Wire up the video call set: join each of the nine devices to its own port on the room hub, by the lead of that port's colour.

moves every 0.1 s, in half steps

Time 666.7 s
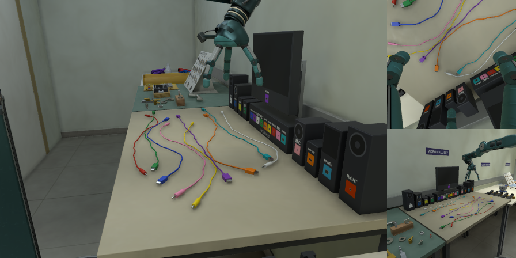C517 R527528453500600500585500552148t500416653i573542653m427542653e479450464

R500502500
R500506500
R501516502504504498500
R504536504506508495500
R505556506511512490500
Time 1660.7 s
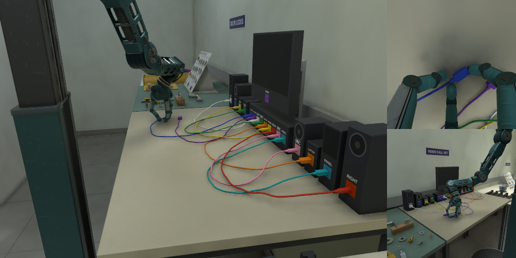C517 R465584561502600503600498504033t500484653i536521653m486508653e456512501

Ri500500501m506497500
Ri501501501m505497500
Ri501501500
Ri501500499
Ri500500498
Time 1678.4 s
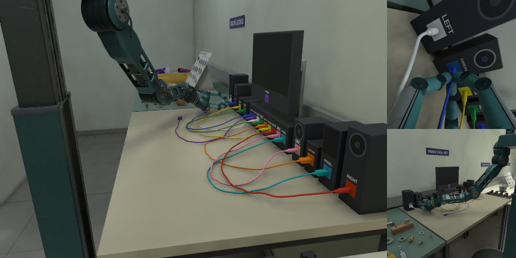C517 R540577595597519514522441422001t500491653i509505653m494504651e462545514

R508506498
hold
R509504500t500501499i498499499m501499500
R511506499t500502498i497498498
Rt500503498i495497498m502499500
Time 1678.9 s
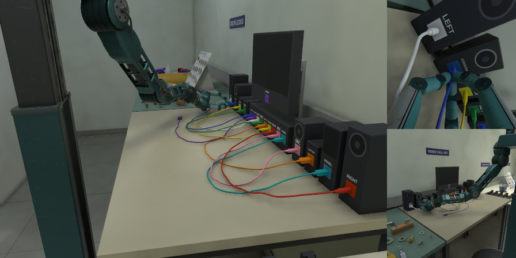C517 R540578595597519514523441422002t500490653i509505653m493504652e462545514

Rt500505497i494496497m503498499
Rt500507497i493496497m505497498
Rt500509497i491495497m506497497
Rt500511497i490494497m507496497
Rt500512496i489494496m508496495
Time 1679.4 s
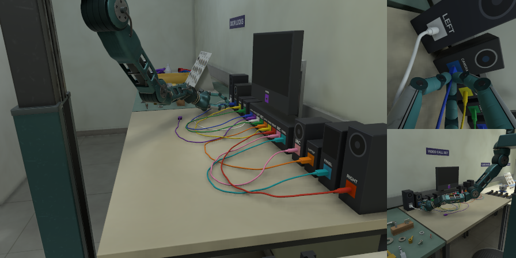C517 R540578595597519514522441422001t500490653i508505653m493504652e462545514

R509504500t500513495i489494494m508495494
R512502501t500513493i488493493
Rt500514491i490494493m508495494
Rt500514489m509495493
R513504498
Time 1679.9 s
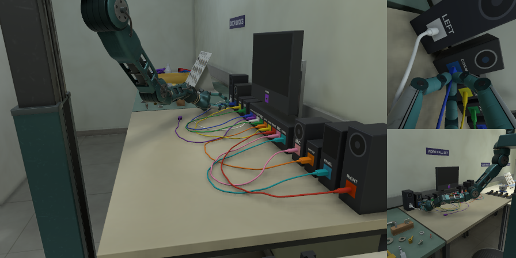C517 R541577595597519514522441422001t500491653i508505653m494504651e463545514

R513504500
hold
R513504498
R513506500
hold
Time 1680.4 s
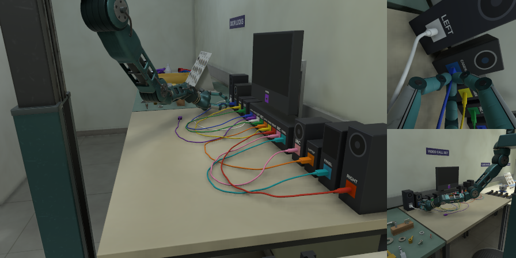C517 R541577595597519514522441422001t500491652i508505652m494504650e463544515

Rt500502502i498499501m501499502
Ri497498500m503498501
Rt500504502m505497501
Rt500506499i494497499
R511502499t500508496i492496497m505497498
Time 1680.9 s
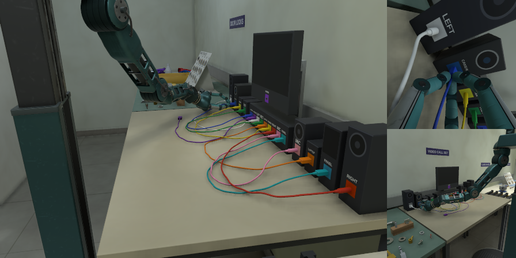C517 R542578595597519514523441422002t500490656i509505654m494503653e463544515

Rt500509492i491495495m505497496
hold
R511502499t500503497i498499498m500500498
R511502499t500504497i498499497m501500497
R512502501t500506496i497498496
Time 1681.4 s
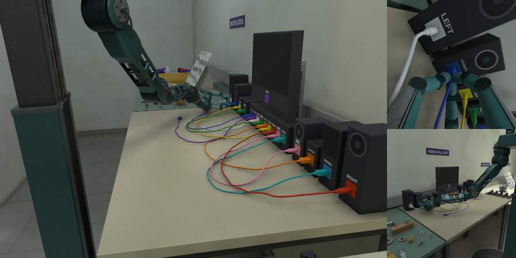C517 R542577595597519514522441422002t500489653i508505653m494504651e463544515

R512504501t500509496i496498496m503499497
Rt500510497i494497498m504498499
R511502499t500511497i493496499m505497500
hold
hold
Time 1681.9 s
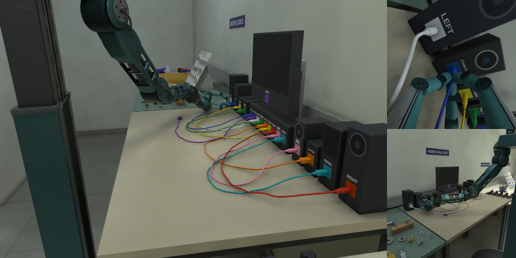C517 R542577595597519514523441422001t500491653i509505653m493504651e464544515

hold
R509504500t500502497i497499499m502499499
R503502501t500502496i496498498
R497504499t500504495i495497498m503498498
R495504498t500506495i494496497m505497497
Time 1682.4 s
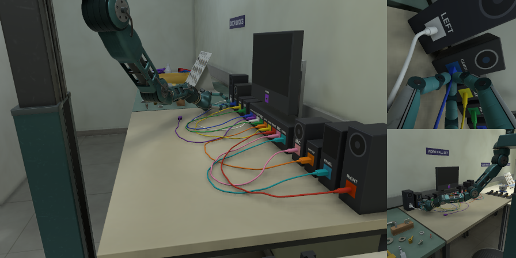C517 R542578595597519513522441422002t500490651i509505653m493504652e463544514

R495502498t500508496i493496496m506497496
Rt500510498i491495495m507496496
R496502500
hold
Rt500501500i497498498m503498499
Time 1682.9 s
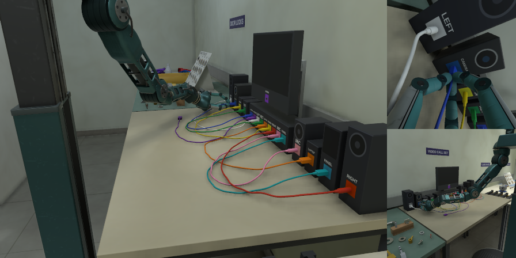C517 R541578595597519513522441422001t500492653i509505653m493504652e463545514

Ri495497497m504498498
Rt500494499i503502498m495503500
Rt500488498i509505498m489507500
Rt500484498i513507499m484509500
Rt500491500i509505500m491505500
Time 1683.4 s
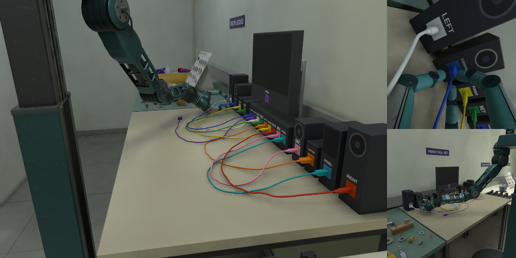C517 R541578595597519514522441422022t500480652i516509651m484509652e463545514

Rt500498501i504502501
Ri500500501
Rm501500501
hold
hold
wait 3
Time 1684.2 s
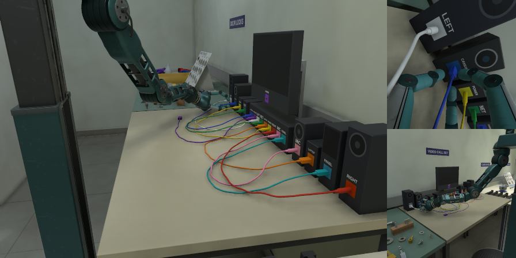C517 R541578595597519513522441422028t500478652i519511653m480511653e463545514

R496490500
R490480498501500502500
R485476496503494505500
R481478494503488510500
R476476492504482516500
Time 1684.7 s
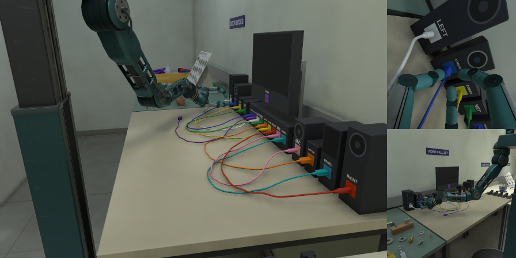C517 R538573594596523518528443423028t500478652i519511653m480511653e461548510

R471474492505478518500
R472476494505478518500
R475480495504480516500
R482484496503484514500
R486490498503488510500
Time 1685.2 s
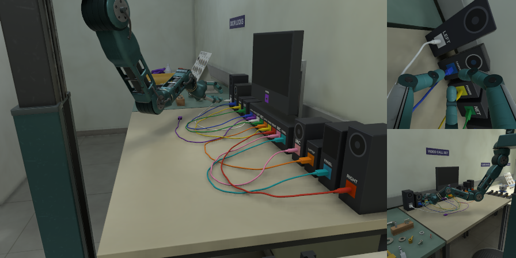C517 R531567593585537537551453428028t500478652i519511653m480511653e461553503

R493496499
R497500499501498502500
hold
hold
R490504498496498502500t500503500i497499500m503498500
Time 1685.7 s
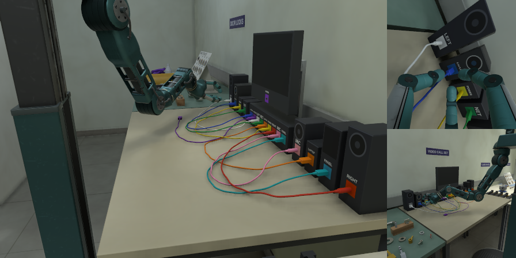C517 R530566593584538539553454429028t500478652i519511653m481511653e461553502

R478504496495494503500t500505500i496497500m505497500
R462504492491490505500t500501500i498499500m502499499
R452502489489486505500t500506497i491495496m509495495
R436504485486482507500t500502500i498499500m501499500
R424506482483478511500t500506498i493496497m507496497
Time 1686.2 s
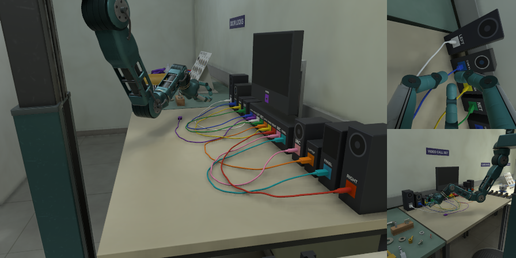C517 R519567591578545544562451439013t500484651i512507651m488507651e458555499

R417504482481476512500t500511495i486492492m514492492
R412504482479476513500t500498501i502501501m498501501
R408506482479474513500i507504504m493504504
R409506479479474513500
R410506478478474513500t500498501
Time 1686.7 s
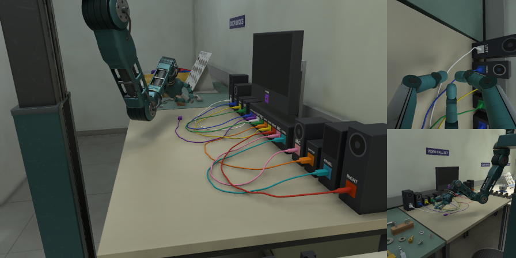C517 R493568585560562551580450467016t500483652i514508652m486508652e453557497

R411504480479474513500
R419504482480476510500
R429504484482480509500
R445502488487484509500
R459502489490488507500
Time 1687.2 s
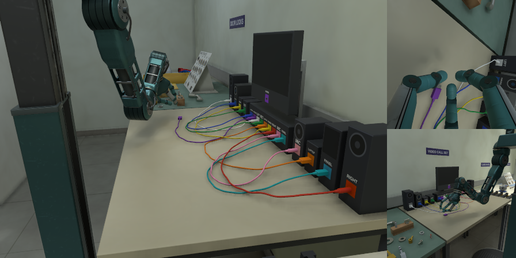C517 R474569581545574550588453490017t500483652i514508652m486508652e450557498

R477502494
R492502497496498502500
hold
hold
B501500499
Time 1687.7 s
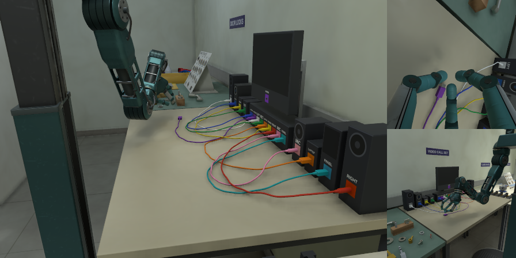C517 R472569580543576549589454493017t500483652i514508652m486508652e450557499

B506500490
B516500473
R504504500 B527499453
B535498440
R511506499 B538498436
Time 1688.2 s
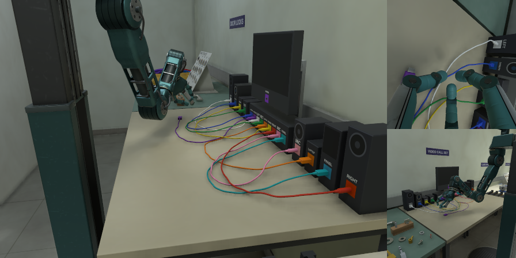C517 R501569574550576543587454481017t500483652i514508652m486508652e464557497

B535498442
B528499453
R493498499 B518499469
hold
R493500504
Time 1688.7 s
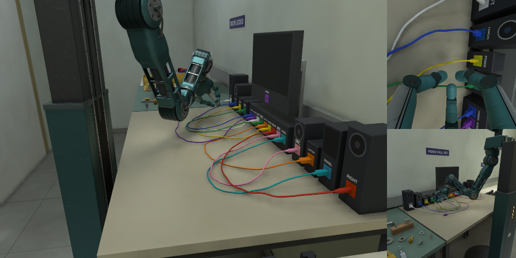C517 R525569565554576537584455470017t500483652i514508652m486508652e482557493

hold
hold
hold
hold
hold
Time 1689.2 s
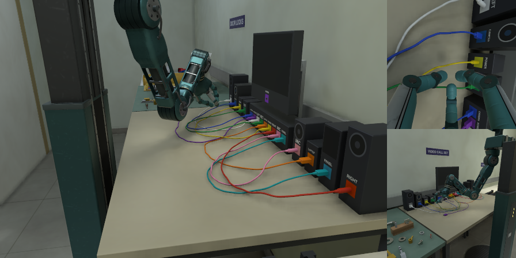C517 R524569566554576537584454470017t500483652i514508652m486508652e481557493

hold
hold
hold
hold
Re497492495
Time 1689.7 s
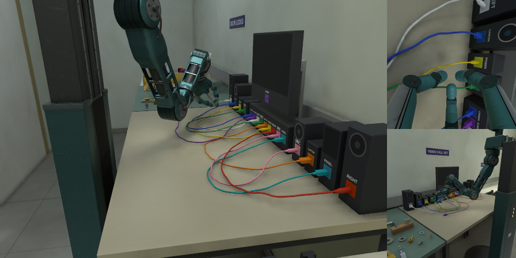C517 R524569566554576537584454470017t500483652i514508652m486508652e481557493

R500504500e495486491
Re495482489
Re494480488
Re494476488
Re493472486
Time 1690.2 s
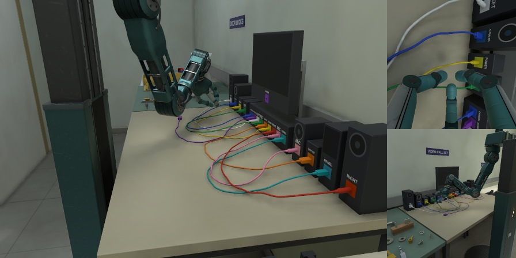C517 R524569566554576537584454470017t500483652i514508652m486508652e479552491

Re492470484
Re492468484
Re492466484
Re493464486
Re493464486
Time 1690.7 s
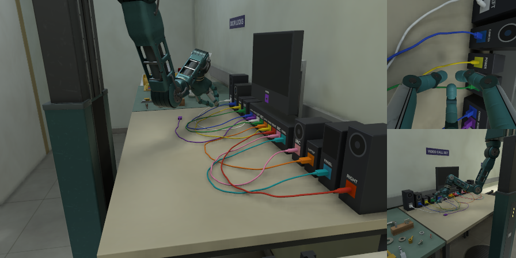C517 R524569566554576537584454470017t500483652i514508652m486508652e477543487

Re494464488
Re494462488
Re495460489
Re495460489
Re495460491
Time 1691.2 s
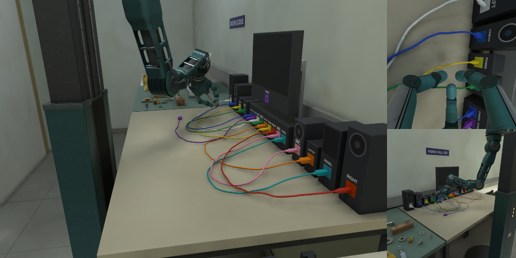C517 R524569566554576537584454470017t500483652i514508652m486508652e476533484

Re496460493
Re497460495
Re497460495
R499502498e498466496
Re498472496
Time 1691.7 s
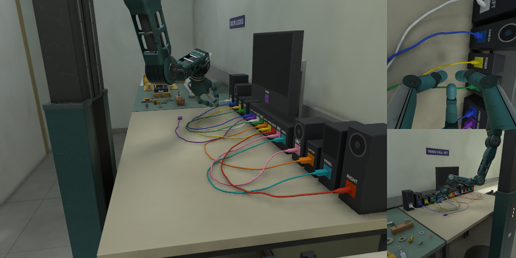C517 R524569566554576537584454470017t500483652i514508652m486508652e475523482

Re499478498
R500500500
Re500488500
hold
hold
